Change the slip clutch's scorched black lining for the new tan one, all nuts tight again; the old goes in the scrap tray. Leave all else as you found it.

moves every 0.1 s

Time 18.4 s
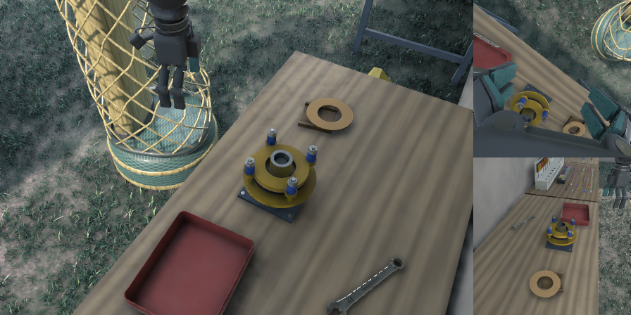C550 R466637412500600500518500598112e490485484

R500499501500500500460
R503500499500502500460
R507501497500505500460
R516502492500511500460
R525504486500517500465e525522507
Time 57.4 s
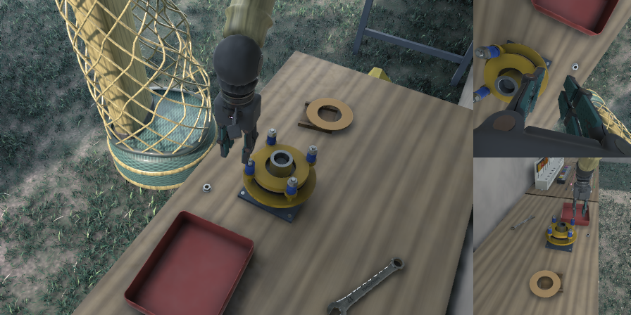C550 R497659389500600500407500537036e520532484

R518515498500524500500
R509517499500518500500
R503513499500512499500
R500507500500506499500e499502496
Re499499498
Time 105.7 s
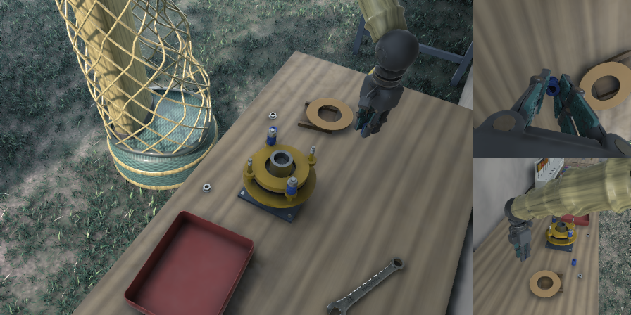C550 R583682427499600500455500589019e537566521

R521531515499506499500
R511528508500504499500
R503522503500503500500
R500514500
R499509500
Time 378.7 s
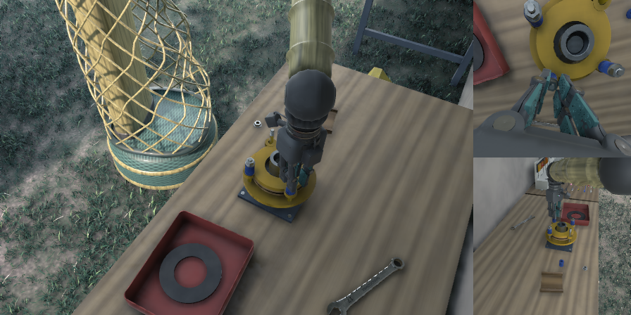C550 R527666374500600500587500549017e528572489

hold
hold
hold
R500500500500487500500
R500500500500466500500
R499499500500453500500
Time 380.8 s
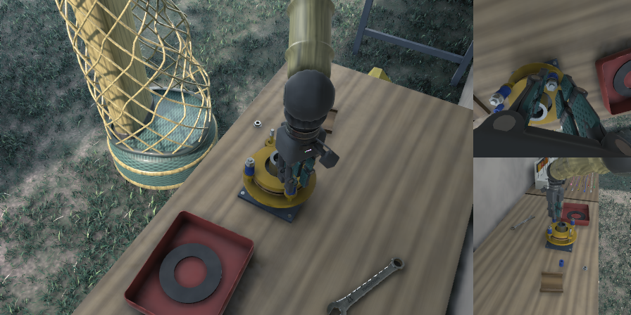C550 R527666374500600500414500449025e527563485

R501499501500449500500
R500499500500449500500
R499499500500449500500
R499499501500448499500
R500499501500447499500
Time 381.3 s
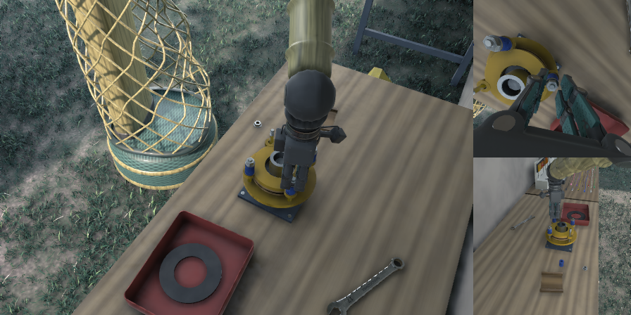C550 R527666374500600500492500400025e526559484

R500499500500447500500
R500499501500447500500
R500499501500447500500
R500499501500447500500
R499499501500455500475
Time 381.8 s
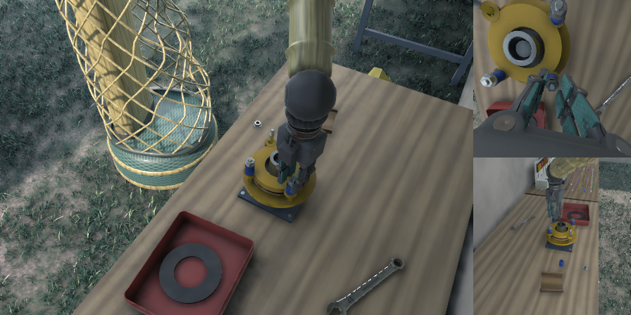C550 R527666374500600500578500437025e524553481

R499499500500475499500
hold
hold
R500499501500509501500
R500499501500529501500
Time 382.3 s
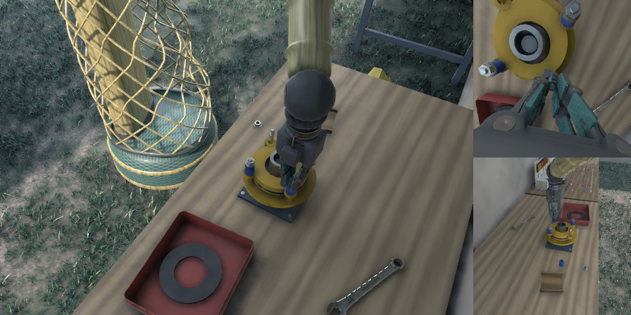C550 R527666374500600500580500440013e523552480

R500499501500546500500
R500499500500552500500
R499499500500553501500
R499499500500553501500
R500499500500553501500
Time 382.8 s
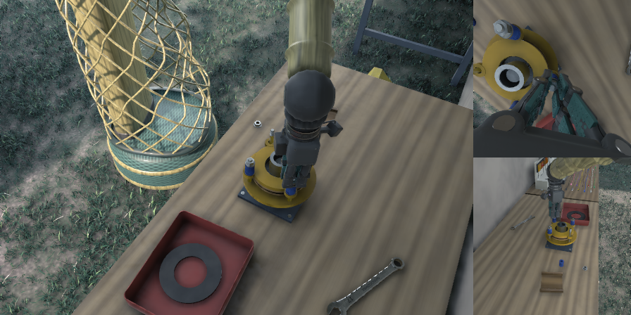C550 R527666374500600500496500400013e525558483

R500499500500553501500
R500499500499552501500
R500499500499551501500
R500499500500551501500
R499499500500551500500
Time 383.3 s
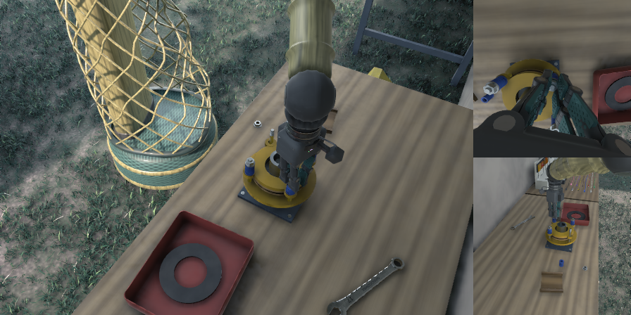C550 R527666374500600501416500446013e527563485

R499499500499551500500
R500499500499551501500
R500499501500551501500
R500499501500551501500
R500499500500551501500
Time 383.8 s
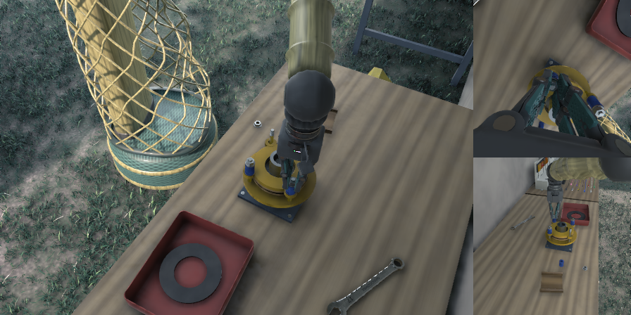C550 R527666374500600500407500537013e528567487

R500499500500551501500
R500499500500551501500
R500499501500551501500
R500499501499551501500
R500499501500548501500
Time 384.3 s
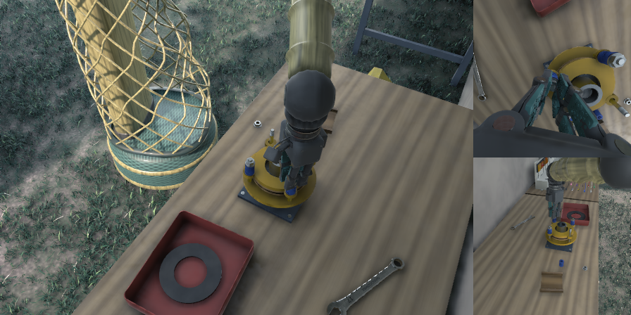C550 R527666374500600500466500594013e528570488

R500499500500544500500
R500499500500539500500
R500499500500535500500
R500499501500531500500
R500499501500528500500
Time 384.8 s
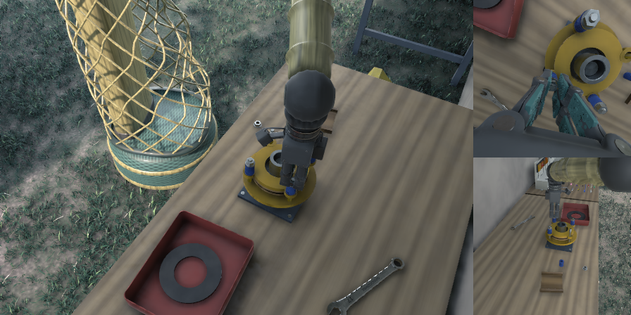C550 R527666374500600500538500592014e528571488

R500499501500525500500
R500499501500521500500
R500500501500513500500
R500500501500506500500
hold
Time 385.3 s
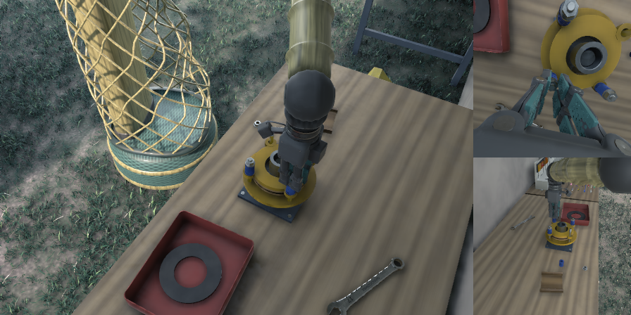C550 R527666374500600500559500581015e528572488

hold
R500500501500502500517
hold
hold
hold
hold
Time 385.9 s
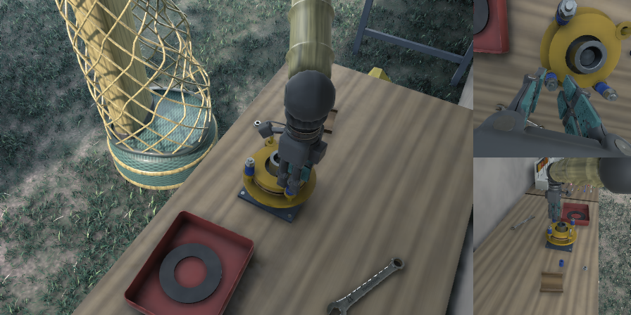C550 R527666374500600500560500580032e528572489

hold
R500493500
R500487501
R500480505500497500500
R502477512500493500504
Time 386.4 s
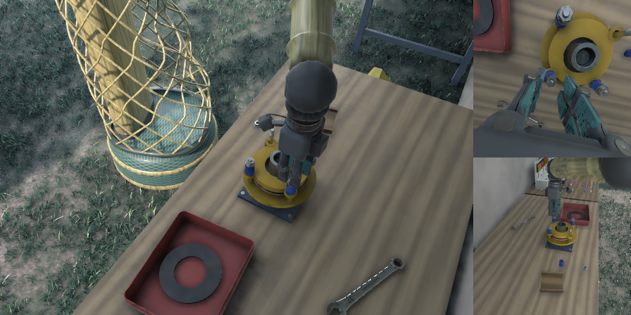C550 R527661375500600500558500582032e529569490

R504482524500491500500
R506491536500490500500
R507498545500488501500
R508501550500486501500
R508502552500486500500
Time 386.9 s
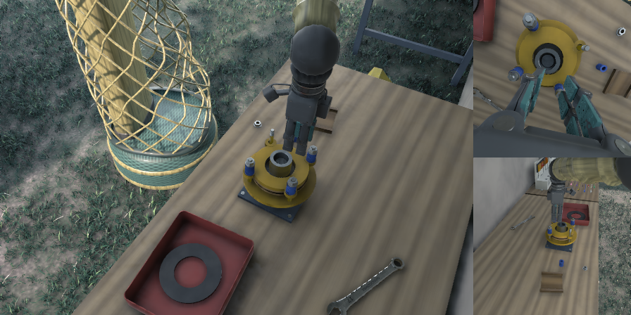C550 R530658394500600500541500591036e534563508

R508502553500486500500
R508503552500486501500
R508508551501486501500e504500547
R507518547501486500500e503508541
R506529540501486500500e501513532
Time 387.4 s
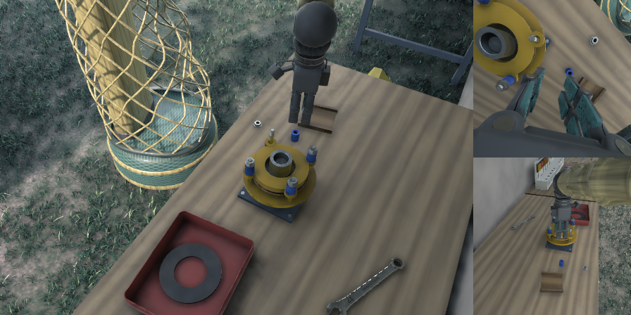C550 R535662421500600500516500599036e538562533

R505539532500486500500
R504545526500486500500
R503541520500487500500
R501537516501489500500
R501526510501493500500
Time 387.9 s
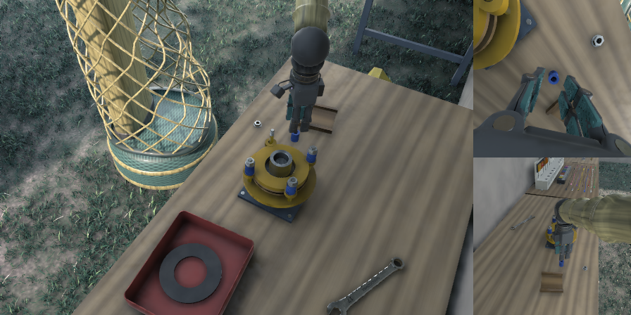C550 R537685435500600500490500599036e538572542

R501517504500496500500
R501508502
R500502501500499500500
hold
hold
hold
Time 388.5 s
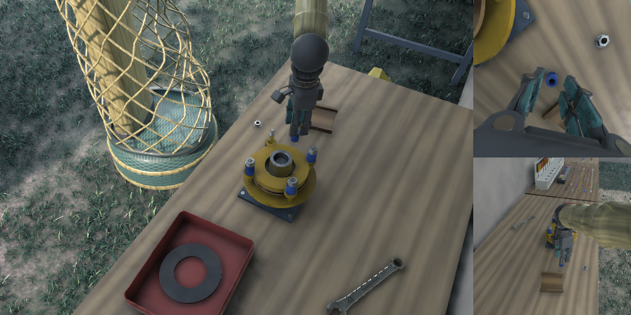C550 R538688435500600500487500599036e538574542

hold
R500503501
R501508501
R501513501
R500516500
R500513500
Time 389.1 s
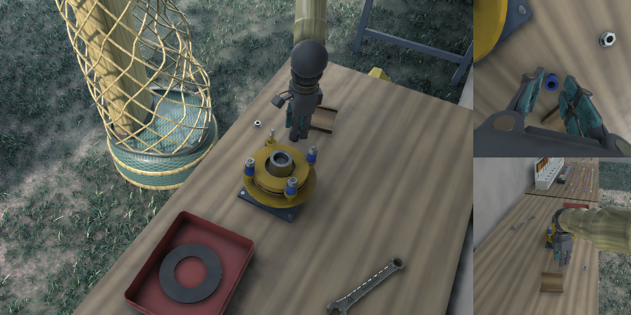C550 R538693435500600500487500599036e538578541

R500508500
hold
R500501501
R500500501500500500464
hold
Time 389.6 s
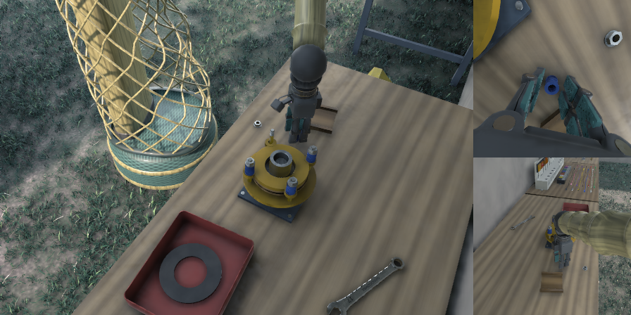C550 R538695435500600500487500599036e538579540

hold
R500500500
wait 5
R500501500
hold
hold
R500496500
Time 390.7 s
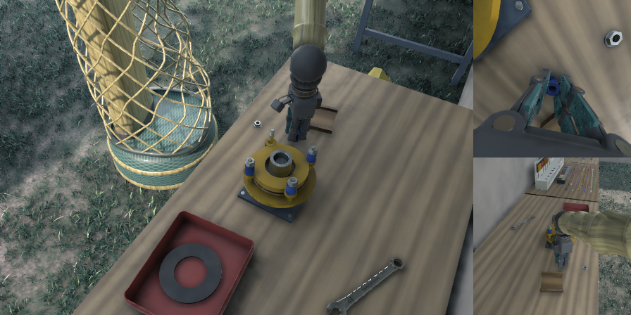C550 R538695435500600500487500599019e538579540

R499489499
R499477498500496500500
R497467497500493500500
R493459492500490500500e501480503
R490456488500489500500
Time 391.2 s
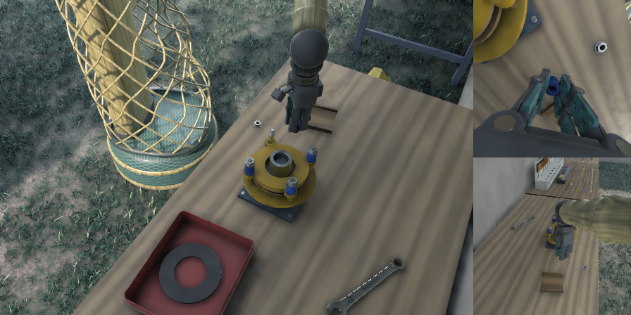C550 R537685434500600500480500598019e538571541

R489455485500488500500
R487456484500488500500
R485457481500488500500
R482461478500488500500
R478472472500489500500
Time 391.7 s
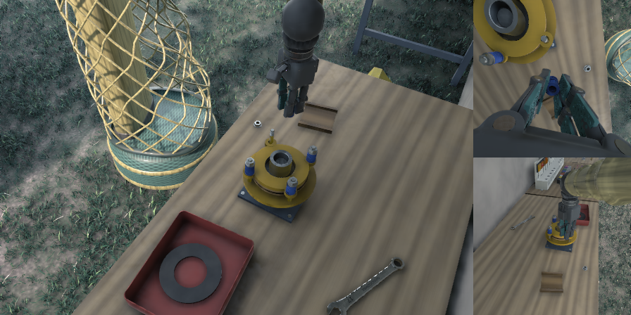C550 R528659424501600500457500590019e537558536

R475483468500489501500
R477495471500490501500
R483503478500492500500
R489508488500495500500e499508484
R495509495500497500500e500510492
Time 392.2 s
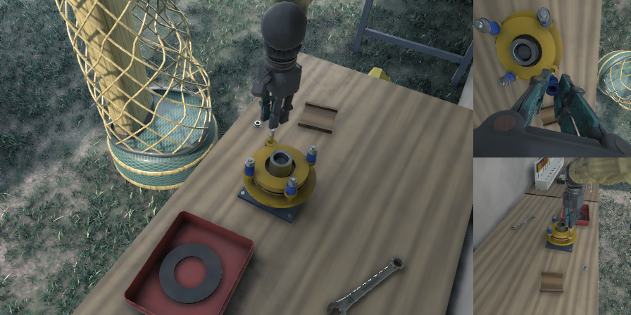C550 R518657411500600501443499582019e536557522

R499506499
hold
R499500501499500500500
hold
hold
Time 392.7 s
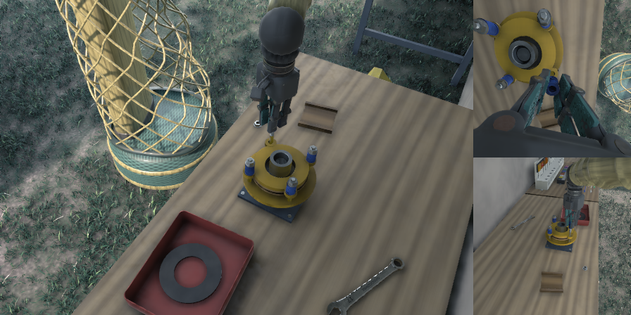C550 R518659410500600500442500581019e536559522

R500502501
R500506500
R500508500
R500509500
R500513500500500500500
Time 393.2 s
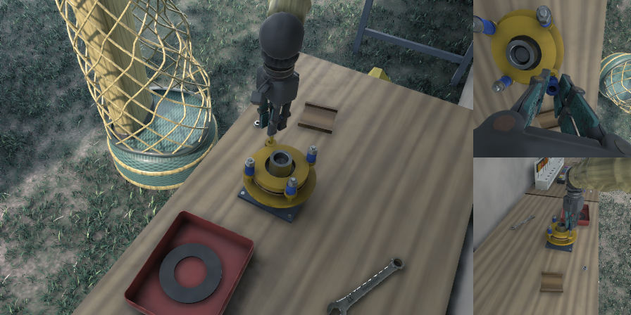C550 R518661410500600500442500581019e536560521

R500518501
R500519501
R500517500
R500511500
R499507501
